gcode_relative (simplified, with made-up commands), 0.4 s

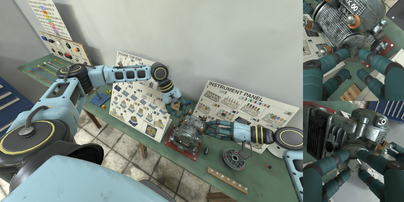R 452 -62 1014, -2 84 -54, -31 51 80, 12, tips 18 -14 131, 19 14 131, -19 15 131, -19 -13 131. L 464 93 1022, 1 -55 -84, -69 60 -40, 12, tips 19 14 131, 19 -14 131, -19 -14 131, -19 14 131. Base. Head 31 49. Camera 119 39 1466, 56 35 -75, 52 -85 0

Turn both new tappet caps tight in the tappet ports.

T1 G91 G1 X-0.1 Y0.8 Z-0.2 A-12.7 B39.1 C-32.3 S12.7
T1 M100 (middle) 0.0 -1.6 -1.0
T2 G91 G1 X-10.6 Y-2.0 Z1.8 A0.0 B0.0 C0.0 S12.3
M100 (base) 0.0 0.1 0.0
